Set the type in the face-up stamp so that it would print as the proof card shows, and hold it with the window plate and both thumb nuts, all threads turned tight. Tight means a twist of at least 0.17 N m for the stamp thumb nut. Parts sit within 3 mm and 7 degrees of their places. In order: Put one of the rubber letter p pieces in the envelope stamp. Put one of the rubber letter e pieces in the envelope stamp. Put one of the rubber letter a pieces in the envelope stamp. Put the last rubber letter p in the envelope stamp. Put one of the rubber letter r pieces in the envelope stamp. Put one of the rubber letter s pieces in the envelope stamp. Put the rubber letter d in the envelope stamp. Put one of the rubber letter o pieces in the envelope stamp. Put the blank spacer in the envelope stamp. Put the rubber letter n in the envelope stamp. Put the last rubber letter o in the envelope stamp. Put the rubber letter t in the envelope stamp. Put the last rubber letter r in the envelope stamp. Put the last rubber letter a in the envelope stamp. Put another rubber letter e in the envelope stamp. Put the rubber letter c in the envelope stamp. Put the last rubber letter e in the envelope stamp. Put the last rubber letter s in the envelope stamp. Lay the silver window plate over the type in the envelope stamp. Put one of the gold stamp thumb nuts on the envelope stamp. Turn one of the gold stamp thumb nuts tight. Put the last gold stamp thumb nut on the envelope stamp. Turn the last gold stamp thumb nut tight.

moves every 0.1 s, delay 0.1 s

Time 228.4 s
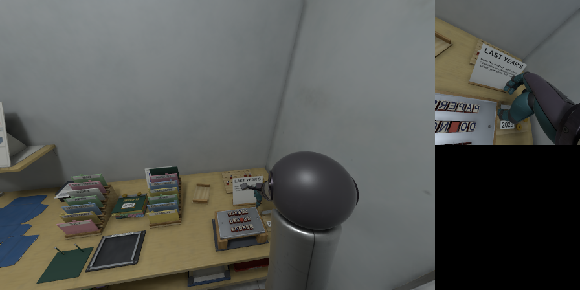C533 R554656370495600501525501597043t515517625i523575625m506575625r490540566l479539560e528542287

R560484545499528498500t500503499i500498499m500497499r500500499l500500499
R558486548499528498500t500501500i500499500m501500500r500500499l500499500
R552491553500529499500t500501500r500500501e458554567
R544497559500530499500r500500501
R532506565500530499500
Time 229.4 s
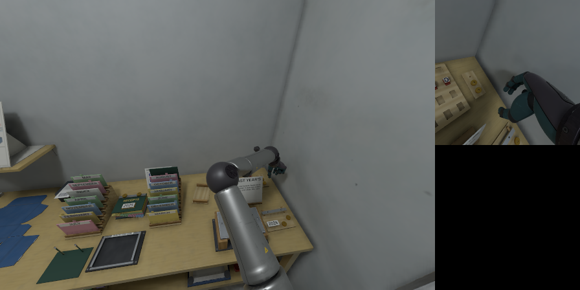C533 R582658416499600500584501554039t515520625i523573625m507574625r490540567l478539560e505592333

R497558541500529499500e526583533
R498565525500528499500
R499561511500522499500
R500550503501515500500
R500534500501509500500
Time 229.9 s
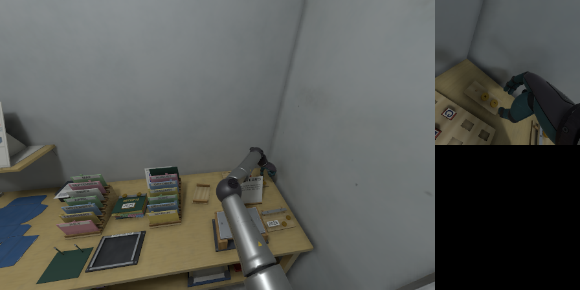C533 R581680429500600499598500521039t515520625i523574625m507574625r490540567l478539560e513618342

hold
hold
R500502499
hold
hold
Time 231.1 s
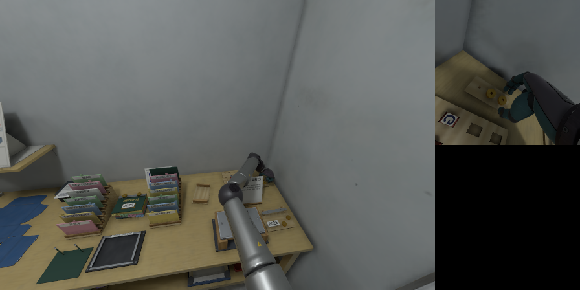C533 R581689428500600500599500515039t515520625i523574625m507574625r490540567l478539560e514622343

R500509499
R501507499
hold
hold
hold
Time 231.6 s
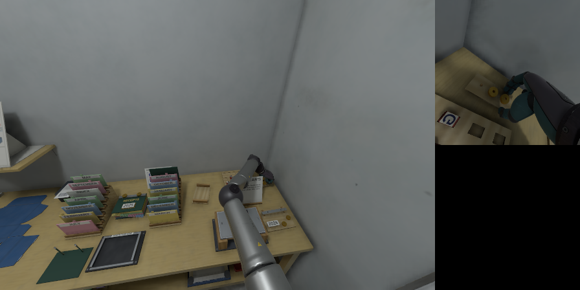C533 R581692428500600500599500515039t515520625i523574625m507574625r490540567l478539560e514624343

R500499499t500511500i500488500m499488500
Rt500506499i500498499m499498499r500500499
Rt500504500i500497500m500496500
Rt500504500i500495500m500495500
Rt500503500i500497500m500496500
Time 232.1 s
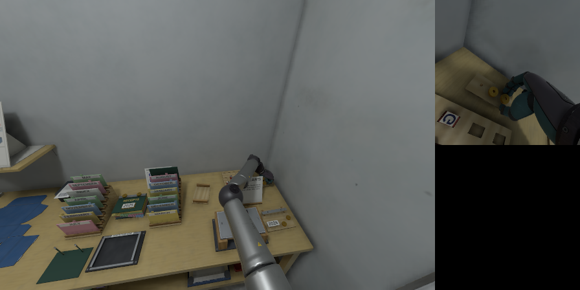C533 R580692428500600500599500515026t515527624i524568625m506567625r490540566l478539560e514624343

Rt500504500i500495500m500495500
Rt500506498i500497499m500497499
Rt501513496i499493498m500494497r500500497l500500498
Rt502521493i499491497m500490496l501500497
Rr500500497
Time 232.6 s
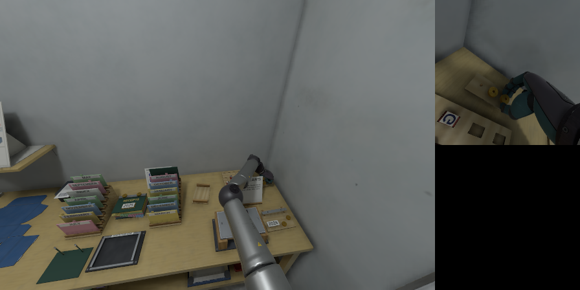C533 R580692428500600500599500515017t515531624i524564625m506563625r490540564l478539558e514624343

Ri499491498r500500497l501501497
Ri498490497m499490496r500500497
Rt501518494r500500497l500500498
Rt501517494i498491497m499491496r500500497l500500498
Rt501516495l500500498
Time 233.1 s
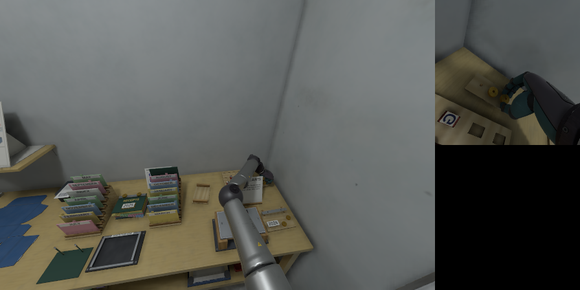C533 R580692428500600500599500515016t516532624i524563625m506563625r490540559l479540554e514624343

Ri499492498m500492497r500501498l500501498
Rt501515495m500493497r500501498l500501498
R501491499
R501478499500499500500t500514495r500501499
R500459499500497500500t500513496i499493498m500494498l500501499e495478497
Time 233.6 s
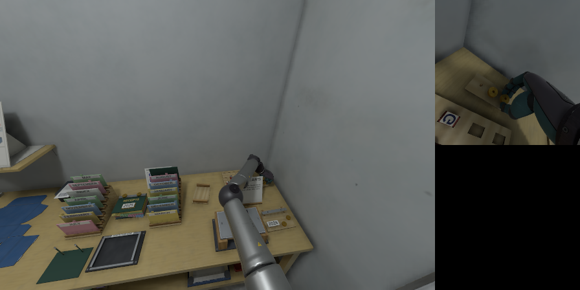C533 R581690428500600500599500515017t516532624i524563625m506563625r490541557l478541552e514622343

R500442499500494500500r499502499e493468495
R500430495500492500500e490460493
R499425490500490500500e486454489
R497427478500489500500e478449483
R495434464500489500500e469447475
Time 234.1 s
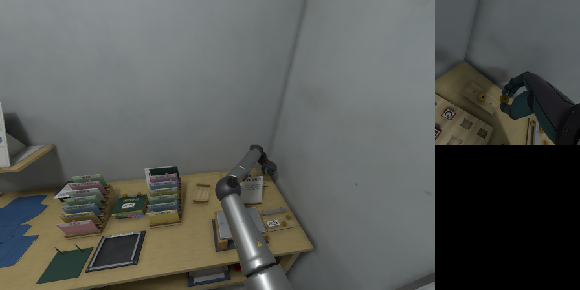C533 R580665426500600500597500525017t515532624i524563625m506563625r490543556l478542551e509607340

R492445449500489500500e461446467
R490457438500489500500t500512497e458446460
R487467431500489500500e459448454
R484474427499490500500
R477482427499490500500
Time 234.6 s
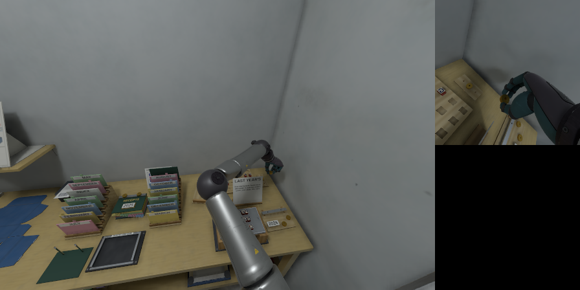C533 R576648404500600501592500540017t515531624i524563625m506563625r490543556l478542551e494586324

R468489429499490500500t500511497i499494498m500495498
R457497435499489500500t500510497i499495498
R449504442499489500500e463476437
R442510450499490500500
R439514455499490500500t501511497
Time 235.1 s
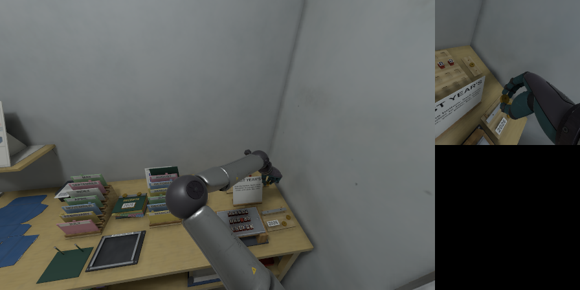C533 R561646380500600500585499552017t515531624i524563625m506563625r490543556l478542551e480573300

R436516458499490501500t501513496i498494498m500494497
R436517458499490501500
R436517459500490501500t501515496i499492498m500493498e471506434
R435516459500491500500t501516495i499491498m500492498e473511432
R435516459500491500500t501517494m500492497e476514431
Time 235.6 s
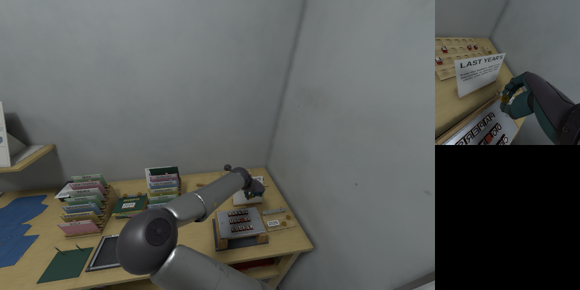C533 R536653364500600500578500563017t515532624i524563625m506563625r490543556l478542551e469573275

R435516459500490500500t501516495e482515430
R436517459499490500500t500513496i499493498m500493497
R436517460499490501500t500511497m500494498
R446519465499491501500t500510497i499494498m500495498
R461522475500493501500t500510497
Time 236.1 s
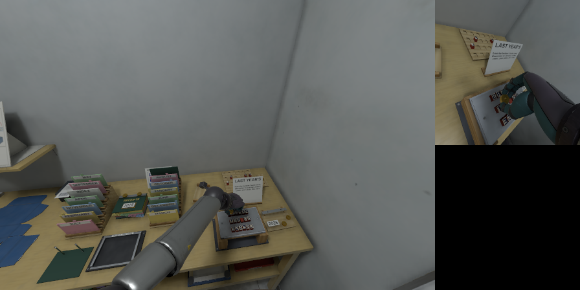C533 R511659349500600500569500572017t515531624i524563625m506563625r490543556l478542551e464580249

R478522485500495500500t500509497i499495498
hold
R497508497t500511497
Rt501515496i499493498m500494498
Rt501518495i499492498m500492497
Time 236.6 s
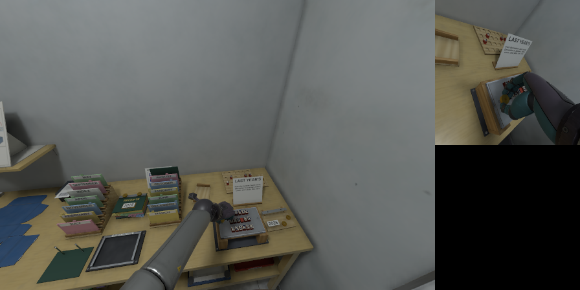C533 R506665345500600500566500575017t515531624i524563625m506563625r490543556l478542551e464582244

hold
Rt501516495
Rt501514496m500493498
Rt501511497i498493498m500494498
Rt500510497i498494498m500495498
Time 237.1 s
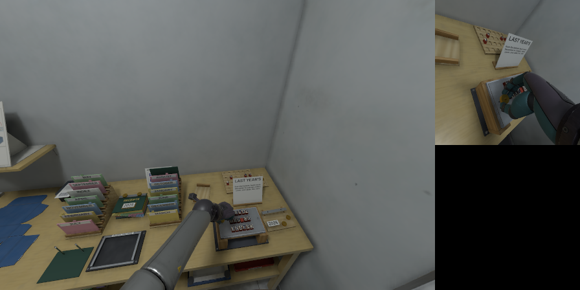C533 R506665345500600500566500575017t515531624i524563625m507563626r490543556l478542551e464582244

Rt500508498i499495499
Rt500508498i499496499m499496498
Rt500508498
Rt500508498
hold
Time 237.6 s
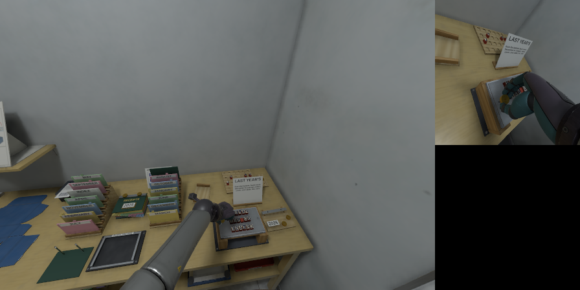C533 R506665345500600500566500575018t515531624i523563625m506563625r490543556l478542551e464582244

R501500500
Rt500509498
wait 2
R501504500501500502500
R501507500502500504500
R502509500t500508498i500496499
R502509500t500507498
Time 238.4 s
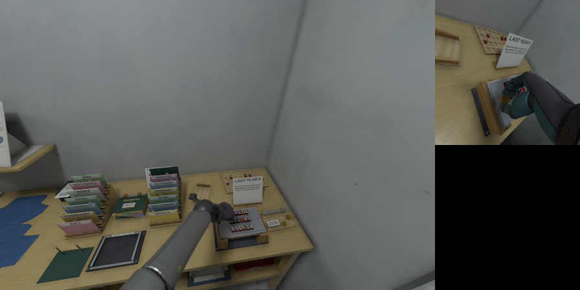C533 R506666345498600501566501575018t515531625i523563625m506563625r490543556l478542551e464580245

R502507500501500501500m501497499
R501506500r500500501
R500504499
R499503499
hold
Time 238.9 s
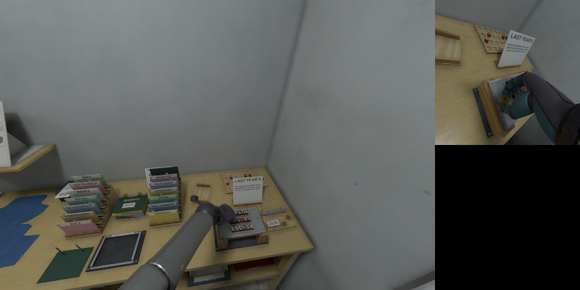C533 R506669345497600502566501575018t515530624i524563625m507563625r490543557l478542551e464580246

R500502499
R501503499t500509498i499495499m499496499r500501499
Rm499495499
R501502500t501509497m500494498
Rt502508498m500495499
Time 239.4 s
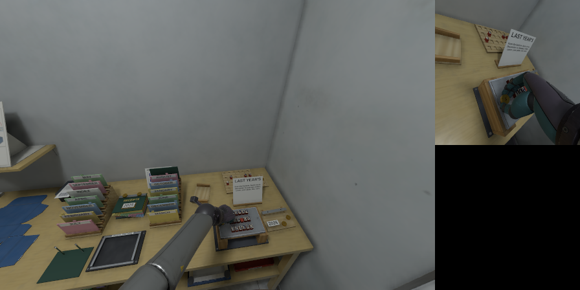C533 R506670345497600502566501575017t514531624i524563625m506564626r490543556l478542551e464581247

Rt502506498i499496498m500496498
Ri499497499
Rr500499501l501499501
Rt501510497i499495498m500495498
R501500500500503500500t502516495i499492497m500492497
R500500500499519501500t502518495i499491498m500491497r500500499
R500500500499539501500t503520493i499490497m500490496r500501499l500501499
R500500500498556501500e469571517
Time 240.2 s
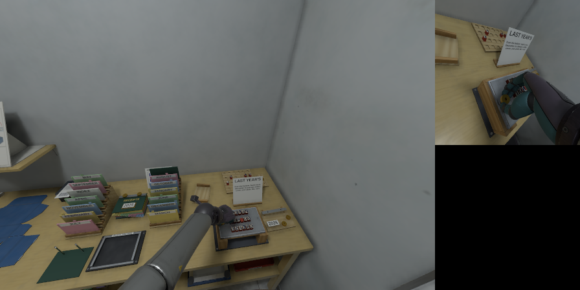C533 R505670345496600502576502565016t514532624i524562625m506563625r490543557l478541551e460587247

R500500501498566501500t503517495i498491497m500491497
R500499501498571501500t503515496i498492498m499492498
R501499501498573501500t503514496i498493498e491535563
R501499500497574501500t503512497i499493498m500493498
R501500500497574502500t502509498i499494498m500494498
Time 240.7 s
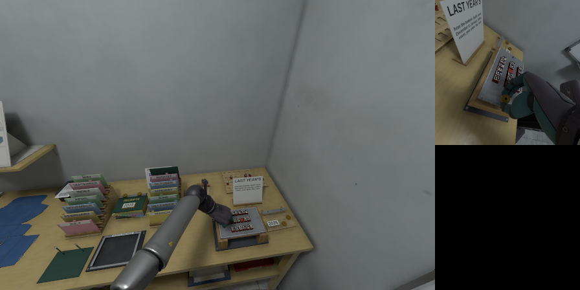C533 R506670346497600503598504480017t515532624i524563625m506564626r490543556l478542551e453606263

R501500500497574502500t502507498i499495498m500495498
R501500500497574502500t501506498i499496498m500496498e523478573
R501499500497574502500t501505499i499496499l500499501e536452570
R501499500497574502500t501507498e542443563
R500498500497574503500t501512497i499493499m500494498
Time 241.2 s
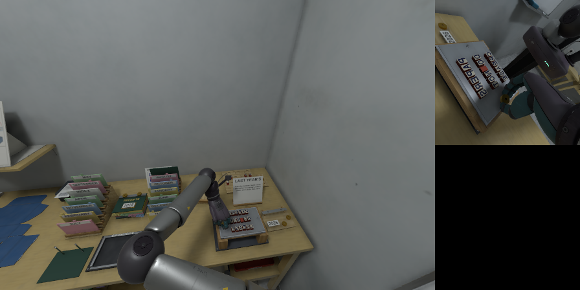C533 R506670346497600503539503408018t515531624i524563625m506563625r490543556l478541551e461597290

R500498500497573503500t501513496i499493498m500493498e537466544
R500498500498558502500t500505499i499497499m500497499e530475531
R500499500498538502500t500499500i500501500m500501500
R500499499499519501500t500496500i500503500m500503500
Rt500495500i500505500m500505500
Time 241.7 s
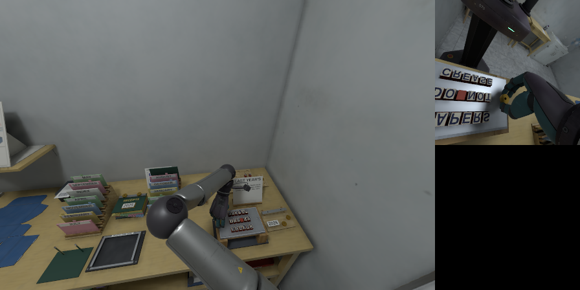C533 R505670346497600502470501405021t516529624i524565625m506565625r490543556l478541552e471588302

R501499499500503500500t499491500i499508500m500507500r500498503l501499502
Rt500493500i499506500r500499503l500499503
Rt500496500i500503500r500498507l500499503
Rt500499500r500499505l501498503
Rr500500504l501499505
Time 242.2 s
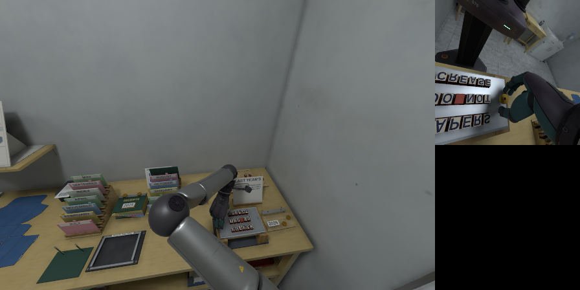C533 R506670346497600502467501406035t515522624i524572625m506572625r490541563l478540555e472587302

Rr500500502
R501499499500492500500r500500502
R501497499501472500500
R500495499502451499500r500499501
R500492499502436499500e483496467
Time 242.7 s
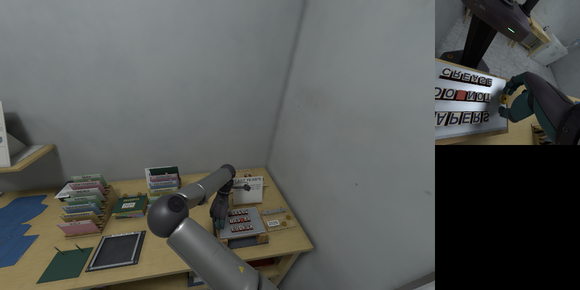C533 R506669345497600502488501401036t515521624i524572625m506572625r490541565l479539559e470587299

R500491499502429499500e481494457
R500492499502427498500e482491450
R500494499502426498500e484488444
R500496499502426498500e488485439
R500497499502426498500
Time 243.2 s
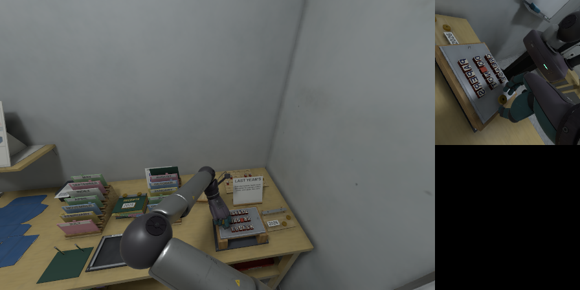C533 R506667345496600502574504432036t515521624i524572625m506572625r490540566l479539559e465583281

R501498499503426498500
R501499499503425498500
R501499499503425498500
R501500498503425498500
R501500498503426498500
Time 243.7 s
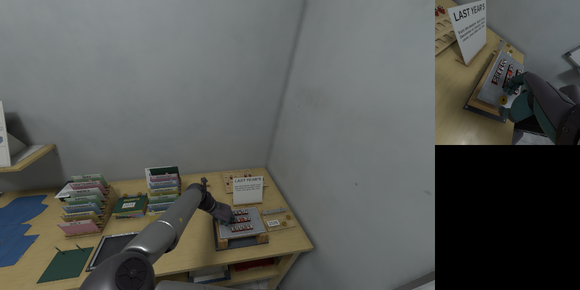C533 R506667346496600501597504524036t515522624i524572625m506572625r490540566l479539559e469571259

R501500497503426498500
R501500497503426498500
R501500497503428499500
R501501497503435499500
R501500498503441500500
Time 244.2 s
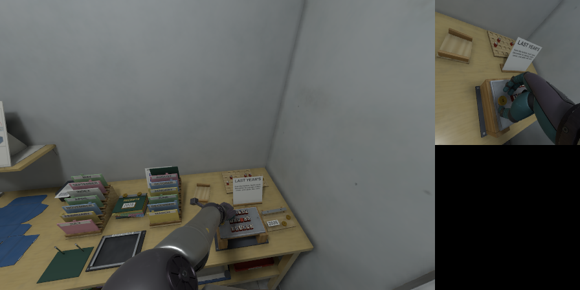C533 R506667345498600500536501593036t515522624i524572625m506572625r490540566l479539559e492550260

R500499499503447500500e576466540
R499498500503450501500e568476537
R499497499503453501500
R499498498502453501500
R500500498502449500500e528499532
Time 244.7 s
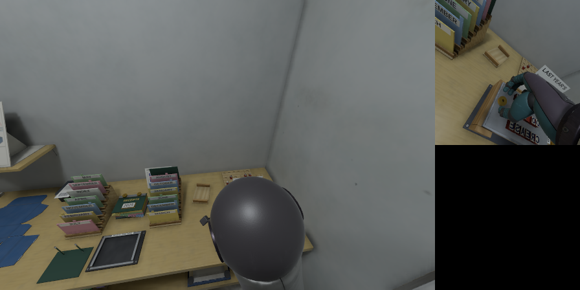C533 R506667346497600502470497595036t515521624i524572625m506572625r490540566l479539559e516541274

R501504498502445500500
R501507498501438499500
R502510497500433499500t500502500i500498500m500498500
R503509497500429498500t500505500i500490500m500495500
R504506497501428498500i500495500m500495500
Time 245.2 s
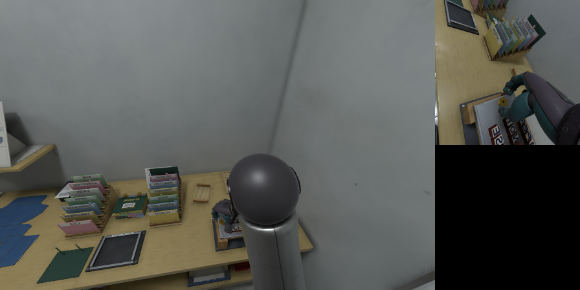C533 R505669346497600503410496544031t515523624i524569625m506570625r490540566l479539559e517545290

R505503497501442499500t500505500i500495500m500495500
R504501498500463500500t499499500i500497500m500495500
Rt500505499i499497499m500498499
Rt501518495i498490497m499492497r500501498l500500498
Rt503530489i498486495m499487494r500500497l501500497
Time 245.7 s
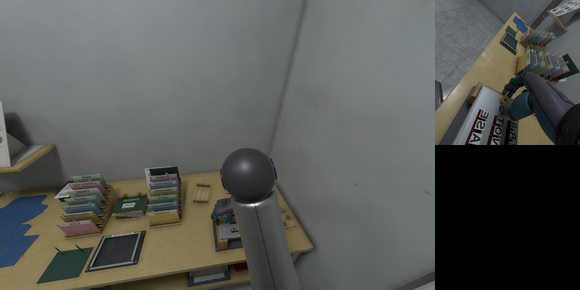C533 R506670345497600502400497494019t515529624i523562625m506563624r490540565l479539559e516550299

Rt503529489i498485495m499487494r500500497
R501500500500501500500r500500497l501501497
R500499500500515500500m500487494r500500497
R500499500499536500500t502525490i498488496m500488495r500500497l500500498
R500499500499556501500t501522492i498489496m500490496r500500497l500500498
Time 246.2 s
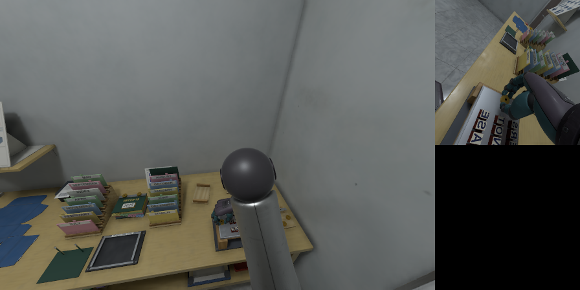C533 R506670345497600502400497506015t516531624i524560625m506562624r490540560l479540554e516549298

R500499500498567501500t500519493i498491497m500493497l500500498
R500500499498568501500t500516495i498493498m501494498r500501497l500501498
R500500499498565501500t500514496i498494498m501496499
R501500499498560501500t500513496i499495498m500497499l500501499
R502500498498555501500t501512497i499497499r499501499l500501499
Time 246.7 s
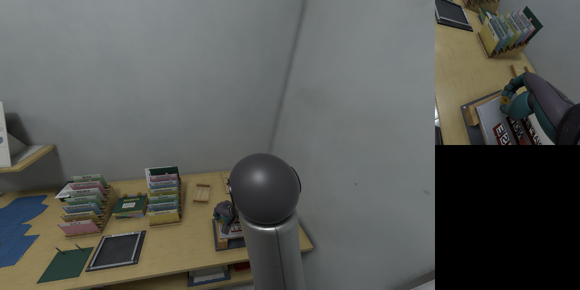C533 R505670346497600502438496578017t514528624i523559624m506561624r490541557l479541552e518542284

R502500497498551501500t502512497m500498499
R502501497498548501500t503514496m500497499r499502499
R501501497498548501500i499496499
R501501498498548501500t502513497i499494499m500495499
R500500498498549501500t502515496i499492498m500493498
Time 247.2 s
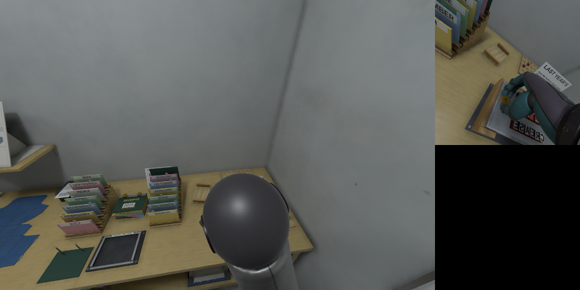C533 R506670345497600501499498600017t515530624i524561625m506563625r490543556l478542551e505544271

R500499499498555501500t502516495i498490497m500492497e420542451
R500499499498562501500t502515496i498492497e420553454
R500499499499568501500t503512497i498493498m499494498e424560465
R499499499499571500500
R499500499498573500500t503511497m500495498
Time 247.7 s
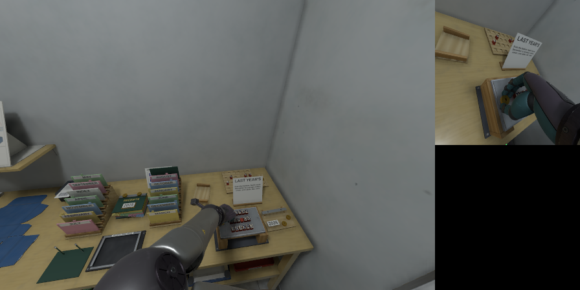C533 R506670346496600502571502570017t515530624i523561625m506562625r490543556l478542551e477562256

R499500499498573501500i499493498
R499500499497573501500t502509498i499494498
R499500500497573501500m500495498
R500500500497572502500t502508498
R500500500497572502500t502507498
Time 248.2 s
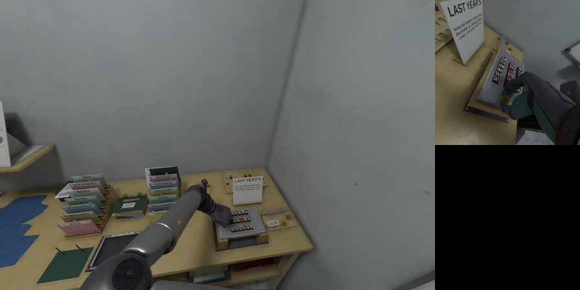C533 R506670346497600503598503481017t515531624i524562626m507564625r490543556l478542551e463580268

R500500500497572502500
R500500500497573502500
R500500500497573503500t502508498i499491497m499494498
R501500500497573503500t502510497i498491497m499493498
R501500500497573503500t501510497i498490497e521506549
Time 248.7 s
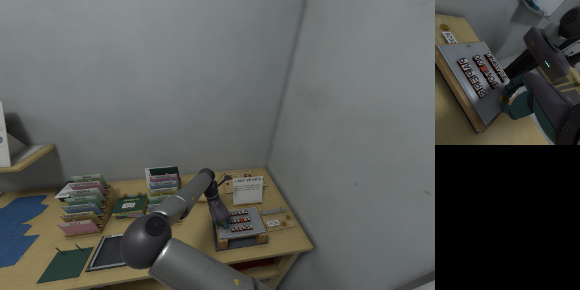C533 R506670345498600503540503409017t516531624i524562625m506563625r490543556l478542551e466587290

R501500501497571503500t501508498i498493498m500495499
R501500501498555503500t500503499i500497499m500499499
R501500501499536502500t500499500i500501500m500502500
Rt499497500i500503500m500504500
R501500500500508501500t500495500i500505500m500506500
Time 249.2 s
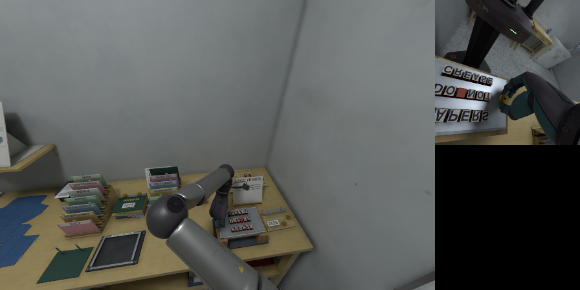C533 R505670346497600502474501403020t516529624i525565626m506564625r490543556l478542551e471587301

Rt499492500i500509499m500507500r500499502l501498502
Rt499495500i499508499r500498506l501498505
R502499499t499497500i499504500m500503500r500499504l500499504
Rl500499503
Rr500498503l500500502
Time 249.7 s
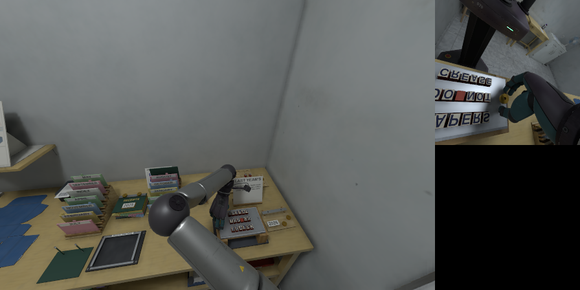C533 R506670346497600502472501404035t515522624i524573625m506571625r490541561l478539556e472587302

Ri500499500r500498504
R502499499l501500502
Rr500500502
Rr500501502l500500502
Rl500500502
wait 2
R501498499501478500500e492503490
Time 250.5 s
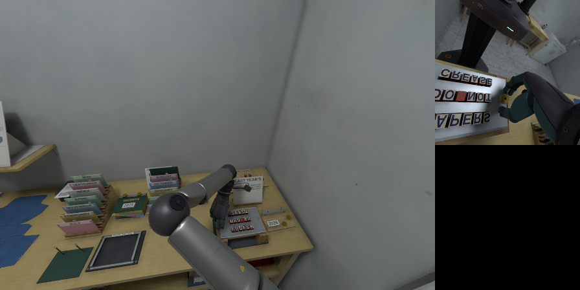C533 R506670346497600502472501404035t515522624i524572625m506571625r490540566l478539560e472587302

R501496499502456499500
R500493499502437499500
R499491499502430498500
R500491499502427498500e482490450
R500493499502426498500e483489444
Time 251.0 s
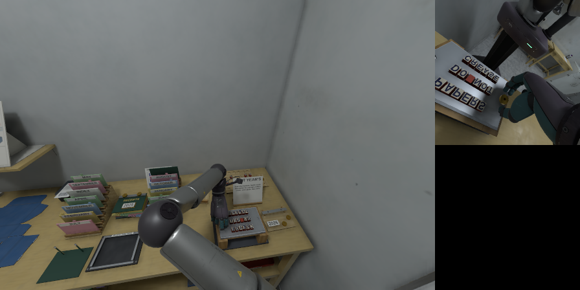C533 R506668346496600502533503406035t515522624i524572625m506571625r490540566l478539560e467585290

R500495499502426498500
R500497498502426498500
R500498498503426498500
R500499498503426498500
R501499498503426498500
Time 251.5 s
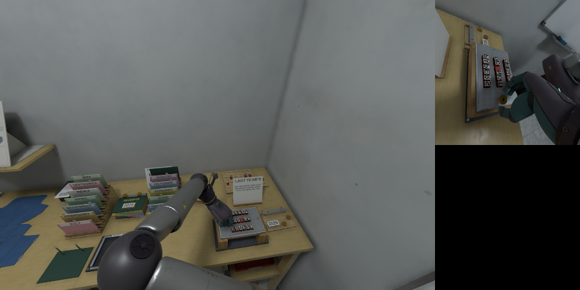C533 R506667345496600502597504474035t515522624i524572625m506571625r490540566l478539560e466577267

R501499498503426498500
R501500498503425498500
R501500498503425498500
R501500497503426498500
R501501497503427499500
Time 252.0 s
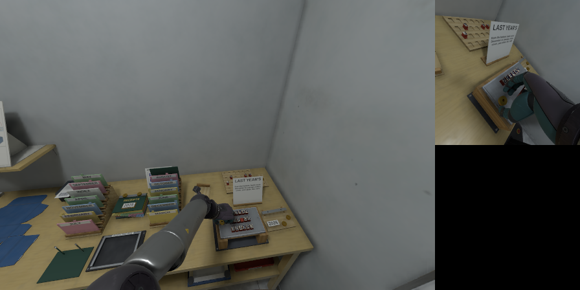C533 R506667346497600501575502566035t515522624i524572625m506571625r490540566l478539560e480559255

R501501497503434499500
R500500498503441500500
R500499498503447500500e575467538
R500498499503452500500
R500497499503454501500e555485531
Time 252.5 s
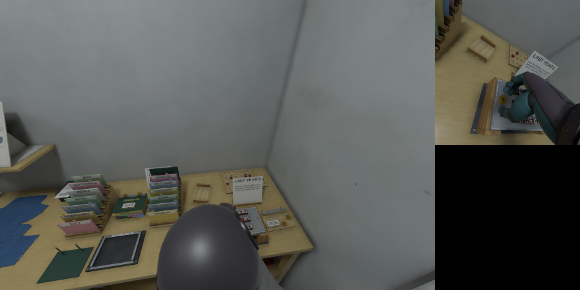C533 R506668345498600501501499600035t515522624i524572625m506571625r490540566l478539560e508543269

R499497499502456501500
R499499499502452500500
R500503498501446500500e512505535
R502506498501439499500
R503509496501433499500
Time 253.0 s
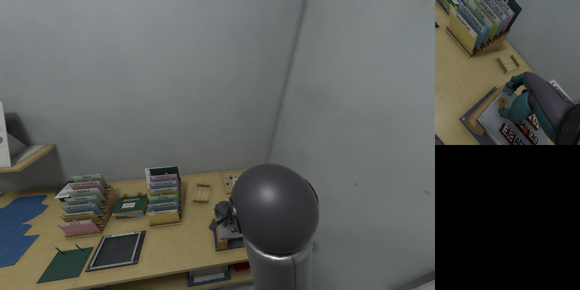C533 R505667346497600503441495581035t515522624i524572625m506571625r490540566l478539560e518542282

R504510496501429498500t500509500i500491500m500491500
R504507497501427499500t500506500i500497500m500498500
R504504498500434499500t500501500i500498500m500499500
R504502499500454499500t500503500i500498500m500499500
Rt501517496i499490498m500491498r500500498l501500498
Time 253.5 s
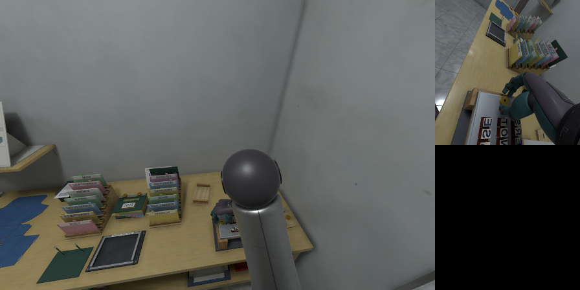C533 R505670345497600502400496503027t515526624i524568625m506568625r490540566l478539560e515550299

R502500499500490500500t503530489i498484495m500485494r500500497l501500497
R501500499t504533485i498484494m499484493
Rt503527488i498487495m499487494r500500497l501500497
Rt503528488i498486495m499486494r500500497
R499499499500508500500t503526489m500487495l501500498
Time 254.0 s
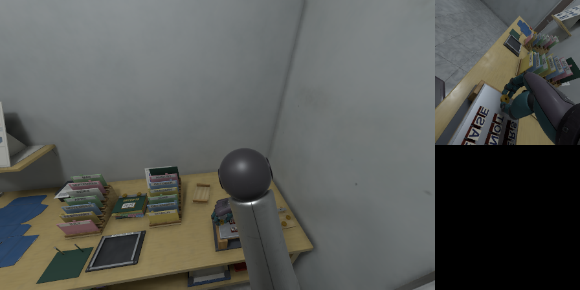C533 R506670345497600502401497489015t515532623i524562624m505563624r490540562l479539556e515551300

R499499499499528500500t503524490i498487496m500488495r500500497l500500498
R499499499499548501500t503522492i498490497m500490496l500500498
R499499499498563501500t502519493i498491497m500491497r500501497l500500498
R500499499498569501500t502518494i498493498m500493498l500501498
R500499499498568501500t501516495i498494498m500495498r500501498
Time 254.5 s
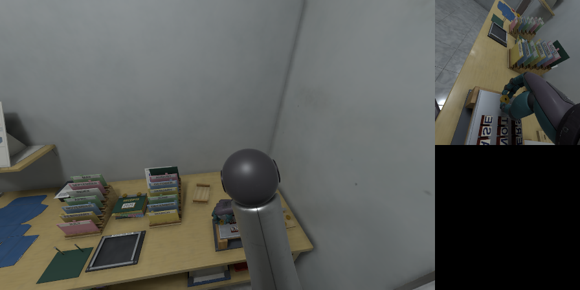C533 R505670345497600502406496534016t515530624i524561624m506562624r490540558l479539553e517546292

R500499498498566501500t502515496i499495499r500501498
R501500498498560501500t502515496i499496499m500497499l500501499
R501500497498555501500r500501499
R501501497498551501500t502515496i499497499m500498499r499502499l500501499
R501501497498549501500
